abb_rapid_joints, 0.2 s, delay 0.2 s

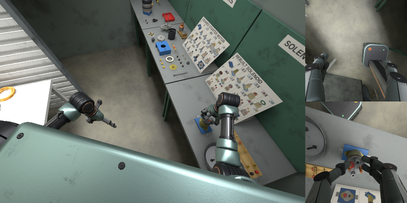R joints 11 1 87 2 -97 -48, 487 -237 938, 3 2 -100, 66 75 3, 26, tips 0 -22 145, 12 21 146, -12 20 147. L joints -27 44 123 38 -88 113, 293 359 979, 0 0 -100, 0 -100 0, 126, tips 0 75 145, 12 -74 147, -12 -74 147. Torso joints 915. Base. Camera 118 18 1660, 49 12 -86, 25 -97 0
T_ROB_R: MoveAbsJ [11.4,0.7,87.0,1.8,-96.8,-48.5], vmax, fine, tool0;
T_ROB_R: g_MoveTo 25.8;
T_ROB_R: Set_thumb [0.0,-22.3,145.4];
T_ROB_R: Set_index [11.5,20.7,146.3];
T_ROB_R: Set_middle [-11.5,20.4,146.6];
T_ROB_L: MoveAbsJ [-26.9,44.4,123.3,38.5,-88.3,112.7], vmax, fine, tool0;
T_ROB_L: g_MoveTo 126.1;
T_ROB_L: Set_thumb [0.0,75.1,145.4];
T_ROB_L: Set_index [11.5,-74.1,146.5];
T_ROB_L: Set_middle [-11.5,-74.1,146.5];
Set_torso [915.1];
Set_base [0.0,0.0,0.0];

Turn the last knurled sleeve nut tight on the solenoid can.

T_ROB_R: MoveAbsJ [12.3,0.6,88.3,3.0,-101.3,-79.6], vmax, fine, tool0;
T_ROB_R: g_MoveTo 30.5;
T_ROB_R: Set_thumb [0.0,-24.7,145.3];
T_ROB_R: Set_index [11.5,23.4,146.3];
T_ROB_R: Set_middle [-11.5,23.1,146.6];
Set_base [-0.1,0.0,0.0];
